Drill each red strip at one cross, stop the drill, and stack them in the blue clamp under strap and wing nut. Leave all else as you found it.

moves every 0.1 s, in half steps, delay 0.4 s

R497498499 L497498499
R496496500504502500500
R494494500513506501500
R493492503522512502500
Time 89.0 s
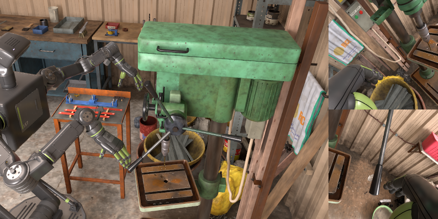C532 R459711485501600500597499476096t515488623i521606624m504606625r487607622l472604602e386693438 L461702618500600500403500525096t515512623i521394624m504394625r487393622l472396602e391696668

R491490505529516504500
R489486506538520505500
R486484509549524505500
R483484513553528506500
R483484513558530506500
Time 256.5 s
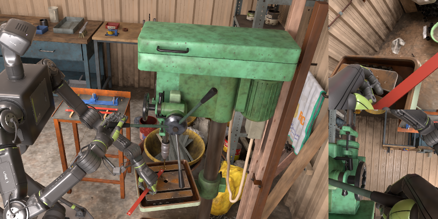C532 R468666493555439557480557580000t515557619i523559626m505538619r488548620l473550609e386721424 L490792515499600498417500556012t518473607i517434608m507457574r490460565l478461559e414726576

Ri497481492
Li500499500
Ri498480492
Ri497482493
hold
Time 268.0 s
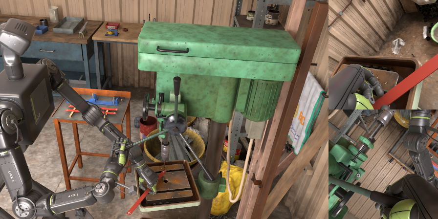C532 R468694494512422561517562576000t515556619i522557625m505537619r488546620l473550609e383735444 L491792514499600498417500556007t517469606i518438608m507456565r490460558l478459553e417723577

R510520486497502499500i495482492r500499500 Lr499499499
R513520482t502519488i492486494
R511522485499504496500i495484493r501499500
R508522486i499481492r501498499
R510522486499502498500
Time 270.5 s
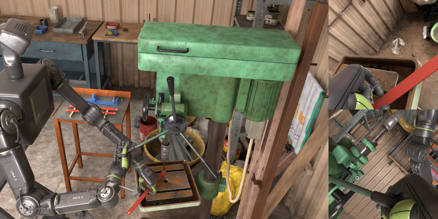C532 R470699494505422562523562575000t513557618i520557625m505538619r489544619l473550609e386735446 L491792514499600498417500556007t518469606i518438608m507455563r490458556l478458551e417723577

R506516487498500501500
R506516487
R506516487
R508516486500502500500
R508518486499502498500
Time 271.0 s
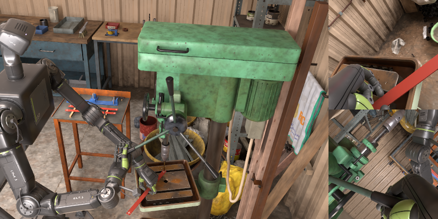C532 R470699493504422562524561575000t513557618i520557625m505538619r489544619l473550609e385735446 L491792514499600498417500556007t518469606i518438608m507455563r490458556l478458551e417723577

hold
hold
R508516486498500501500
R508518486
R508518486500502500500
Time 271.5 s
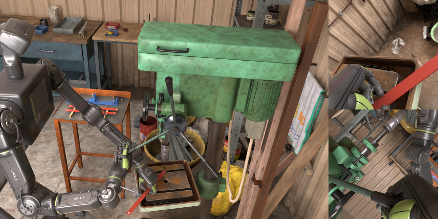C532 R470700493503422562525561575000t513557618i520557625m505538619r489544619l473550609e386735447 L491792514499600498417500556007t518469606i518438608m507455563r490458556l478458551e417723577

hold
R508516486498500501500
R508518486497500499500
hold
hold
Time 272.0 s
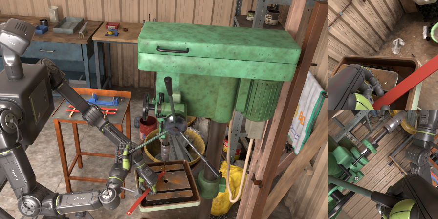C532 R470701493502422562525561575000t513557618i520557625m505538619r489544619l473550609e387735447 L491792514499600498417500556007t518469606i518438608m507455563r490458556l478458551e417723577

R508516486500502500500
R508518486
hold
R508516486498500501500
R508516486
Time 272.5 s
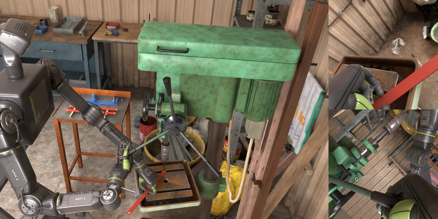C532 R471701493501422563526561575000t513557618i520557625m505538619r489544619l473550609e387735447 L491792514499600498417500556007t518469606i518438608m507455563r490458556l478458551e417723577

R508516486
R508516486499502498500
R508518486
hold
R508516486
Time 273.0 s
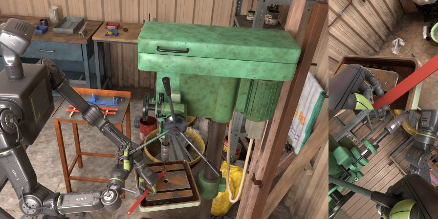C532 R471702493500422563527560575000t513557618i520557625m505538619r489544619l473550609e388735447 L491792514499600498417500556007t518469606i518438608m507455563r490458556l478458551e417723577

R508516486
hold
hold
hold
hold
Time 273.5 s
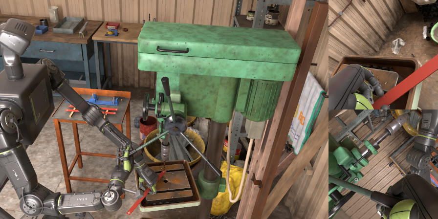C532 R471702493499422562528560575000t513557618i520557625m505538619r489544619l473550609e388735448 L491792514499600498417500556007t518469606i518438608m507455563r490458556l478458551e417723577

hold
R506512487498500501500
hold
hold
R505512485500502500500
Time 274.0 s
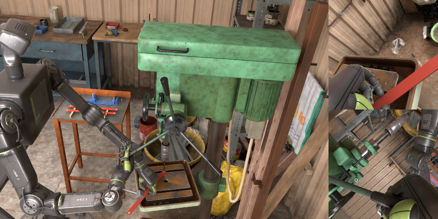C532 R471703493499422562528560575000t513557618i520557625m505538619r489544619l473550609e388735448 L491792514499600498417500556007t518469606i518438608m507455563r490458556l478458551e417723577

hold
R506512487
R506514487497500499500
hold
R506514487498502501500
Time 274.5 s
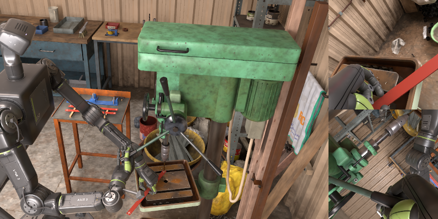C532 R472703493498422563528560575000t513557618i520557625m505538619r489544620l473550609e388734448 L491792514499600498417500556007t518469606i518438608m507455563r490458556l478458551e417723577

Lt499494497r500499500
R506514487500502500500
R508514486
R508514486
R508514486497500499500
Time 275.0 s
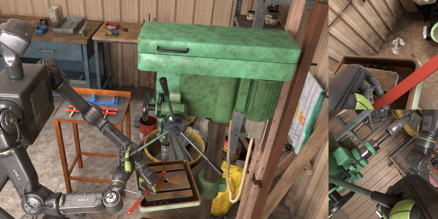C532 R472704493497422563529559575000t513557618i520557625m505538619r489544620l473550609e389734448 L491792514499600498417500556007t518469606i518438608m507455563r490458556l478458551e417723577

R508516486
hold
R508514486500502500500
R508516486
hold
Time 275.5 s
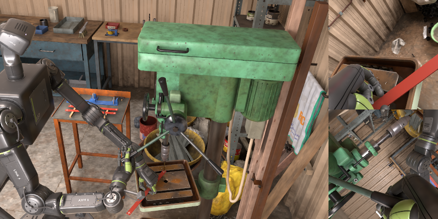C532 R472704493496422563530559575000t513557618i520557625m505538619r489544620l473550609e390734448 L491792514499600498417500556007t517469607i518438608m507455563r490457556l478458551e417723577

R508516486497502499500
hold
R508516486
hold
R508516486500500500500
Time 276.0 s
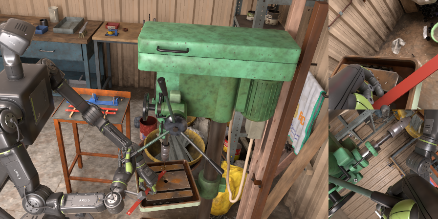C532 R472705493495422563531558575000t513557618i520557625m505538619r489544620l473550609e390734449 L491792514499600498417500556007t517469607i518438608m507455563r490457556l478458551e417723577

R506510487499500498500
hold
R501506487
hold
R501506487497500499500
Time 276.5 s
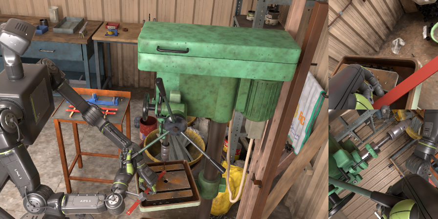C532 R473707493494422563531558575000t513557618i520557625m505538619r489544620l473550609e391734449 L491792514498600498417500556007t517469607i518439608m507455563r490457556l478458551e417723577

hold
R501506487
R501504487498502501500
hold
hold
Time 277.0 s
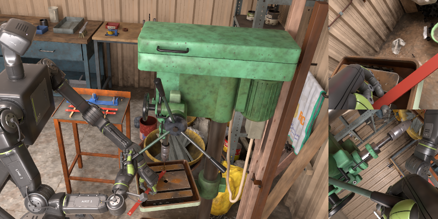C532 R474707493493423563532558575000t513557618i520557625m505538619r489545620l473550609e392734449 L491792514499600498417500556007t517469607i518438608m507455563r490457556l478458551e417723577

hold
hold
hold
hold
hold
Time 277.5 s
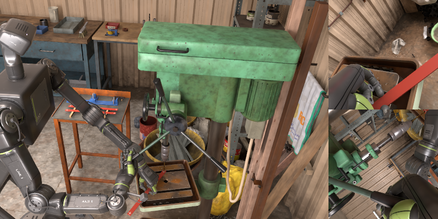C532 R474707493493423563533558575000t513557618i520557625m505538619r489545620l473550609e392734450 L491792514499600498417500556007t517469607i518438608m507455563r490457556l478458551e417723577

hold
hold
hold
hold
hold
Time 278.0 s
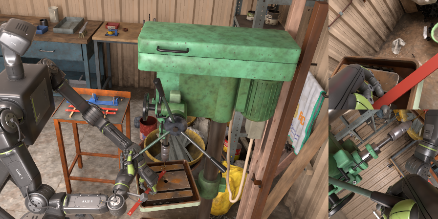C532 R474707493493423563533558575000t513557618i520557625m505538619r489545620l473550609e392734450 L491792514499600498417500556007t517469607i518438608m507455563r490457556l478458551e417723577

hold
R501504487
R501506487
R501506487497502499500
R501506487
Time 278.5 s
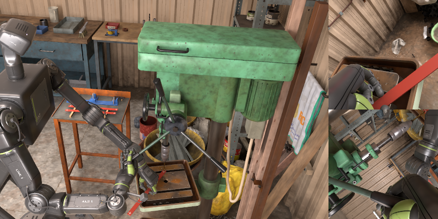C532 R474707493493423563533558575000t513557618i520557625m505538619r489545620l473550609e392734450 L491792514499600498417500556007t517469607i518438608m507455563r490457556l478458551e417723577

R501506487
R501506487498500501500
R501506487
R501506487497502499500
R501506487
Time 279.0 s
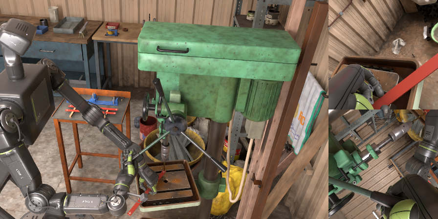C532 R474708493492423563534558575000t513557618i520557625m505538619r489545620l473550609e392733450 L491792514499600498417500556007t517469607i518438608m507455563r490457556l478458551e417723577

R503506486
R503506486498500501500
R501506487
R501506487499502498500
R501506487
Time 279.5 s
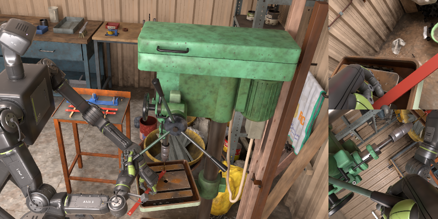C532 R474708493491423563534557574000t513557618i520557625m505538619r489545620l473550609e393733450 L491792514499600498417500556007t517469607i518438608m507455563r490457556l478458551e417723577

R501506487
R501506487t506518489
R501506487
Rr500498499
hold
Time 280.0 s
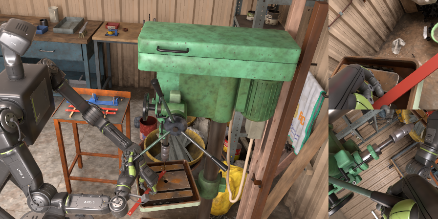C532 R475709493490423563535556575000t513557618i520557625m505538619r489545620l473550609e394733450 L491792514499600498417500556007t517469607i518438608m507455563r490457556l478458551e417723577

hold
hold
hold
hold
hold
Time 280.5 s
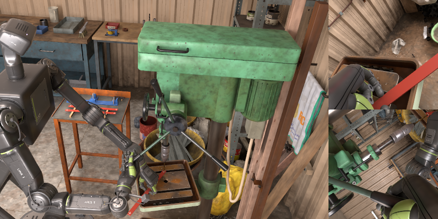C532 R475709493489423563535556575000t513557618i520557625m505538619r488544619l473550609e394733450 L491792514499600498417500556007t517469607i518438608m507455563r490457556l478458551e417723577

hold
hold
hold
hold
R491492488497500510500
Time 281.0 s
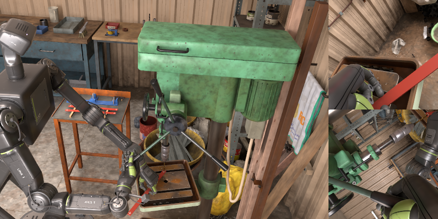C532 R475709493489423563535556575000t513557618i520557625m505538619r488544619l473550609e394733450 L491792514499600498417500556007t517469607i518438608m507455563r490457556l478458551e417723577

R482476487499500520500
R474458488500502530500
R468442489501502538500
R466424489501500549500e455502459
R471408490502500557500
